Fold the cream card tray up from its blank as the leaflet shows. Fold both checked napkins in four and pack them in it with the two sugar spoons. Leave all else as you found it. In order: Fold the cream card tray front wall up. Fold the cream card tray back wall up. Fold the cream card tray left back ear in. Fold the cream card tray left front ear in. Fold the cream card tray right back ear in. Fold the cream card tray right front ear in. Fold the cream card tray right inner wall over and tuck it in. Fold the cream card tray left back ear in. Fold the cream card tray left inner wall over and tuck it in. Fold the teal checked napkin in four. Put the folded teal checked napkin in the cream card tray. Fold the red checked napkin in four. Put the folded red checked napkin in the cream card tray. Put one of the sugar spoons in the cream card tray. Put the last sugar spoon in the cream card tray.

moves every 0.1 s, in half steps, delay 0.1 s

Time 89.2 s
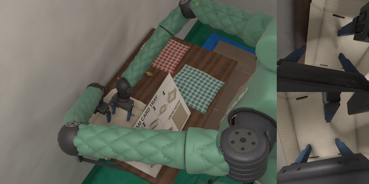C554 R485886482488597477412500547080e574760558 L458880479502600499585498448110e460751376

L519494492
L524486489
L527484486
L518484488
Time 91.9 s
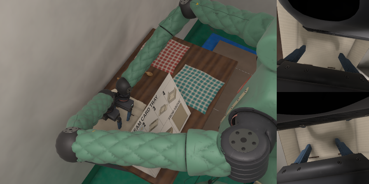C554 R485886482488597477412500548080e574760558 L472881471504600498585496447110e459750370

L482476510
L481476511
L481476511e501494516
L482474510
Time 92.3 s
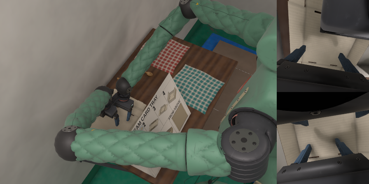C554 R485886482488597477412500548080e574760558 L468876473504600498585496447110e458748371

L486474507
L498478494
L510482483
L516484477
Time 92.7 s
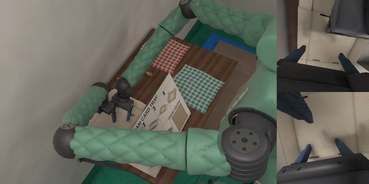C554 R485886482488597477412500548080e574760558 L466872473504600498585496447110e457745369

L516484477
L509488484
hold
hold
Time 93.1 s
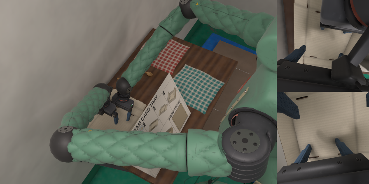C554 R485886482488597477412500548080e574760558 L469869470504600498585496447110e456743367

hold
L488504508
L478510518e508516526
L472512522e510518532
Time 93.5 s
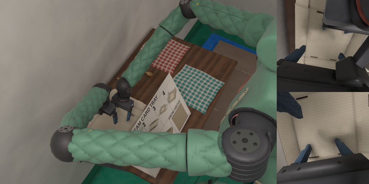C554 R485886482488597477412500548080e574760558 L466871472504600498585495447110e457744368

L470510523501498502500e510520529
L469510522e512526531
L470510520e512524528
L475512520e513524530
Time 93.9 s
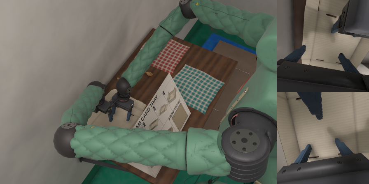C554 R485886482488597477412500548080e574760558 L459874477504600498585496448110e458747373

L478514518
L482516512
L486518507
L493522505
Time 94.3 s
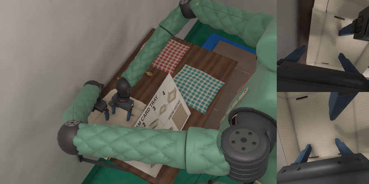C554 R485886482488597477412500548080e574760558 L455878480504600498585496448110e460750377

L496522501
L499522498
L499522498
L501520497
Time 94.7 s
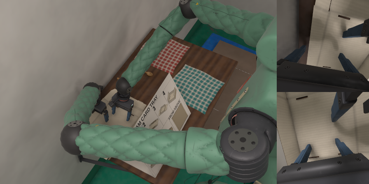C554 R485886482488597477412500548080e574760558 L455883481503600498585496448110e462754378

L502518496
L507512495
L512504492e505510511
L513498491
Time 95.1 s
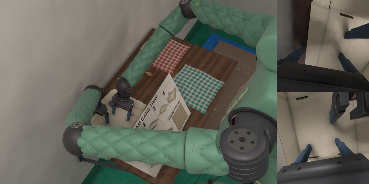C554 R485886482488597477412500548080e574760558 L456886480503600498585496448110e462756378

L512496492
L513492491
L516486489
L520480486
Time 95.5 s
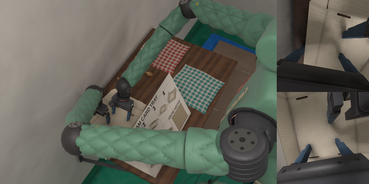C554 R485886482488597477412500548080e574760558 L457884480502600499585498448110e461754377

L521480485
L523482484
L523482484
L523486484
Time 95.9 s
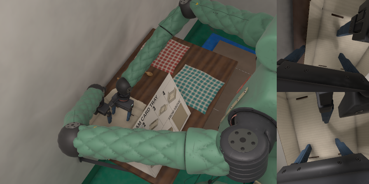C554 R485886482488597477412500548080e574760558 L460880478502600499585498448110e460751374

L523488484e501500504
L525490483
L525492483
L525496483
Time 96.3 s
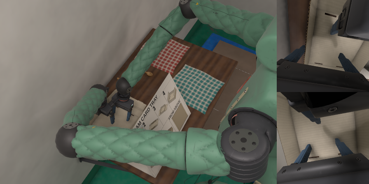C554 R485886482488597477412500548080e574760558 L464878475503600499585497448110e459749372

L523500484
L523504484
L521506485
L521510485
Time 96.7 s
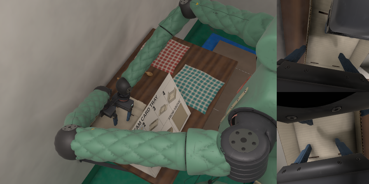C554 R485886482488597477412500547080e574760558 L468879473502600499585497448110e458749371

L518512488
L516512489
L513512491
L512512492
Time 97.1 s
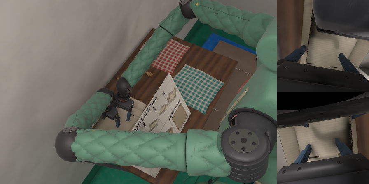C554 R485886482488597477412500547080e574760558 L470880471502600499585498448110e459750370

L512514492
L512514492
hold
L510512490
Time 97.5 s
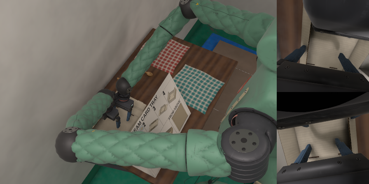C554 R485886482488597477412500547080e574760558 L470881471501600500585499448110e459750370

hold
hold
hold
hold
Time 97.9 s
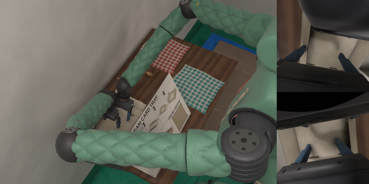C554 R485886482488597477412500547080e574760558 L470881471501600500585499448110e459751370

hold
hold
hold
hold
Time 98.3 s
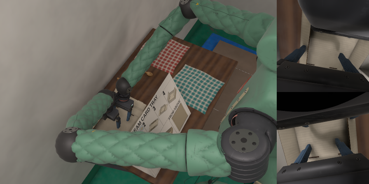C554 R485886482488597477412500547080e574760558 L471881471501600500585499448110e459751370

hold
hold
hold
hold
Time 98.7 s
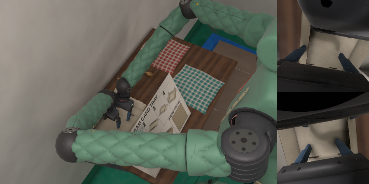C554 R485886482488597477412500547080e574760558 L471881471501600500585499448110e459751370

hold
hold
hold
hold
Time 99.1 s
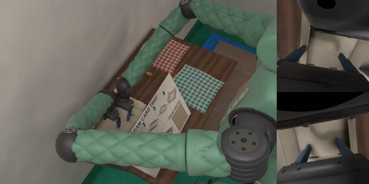C554 R485886482488597477412500547080e574760558 L471881471501600500585499448110e459751370

L502500496e505508514
L497492499
L492486503
L487484506
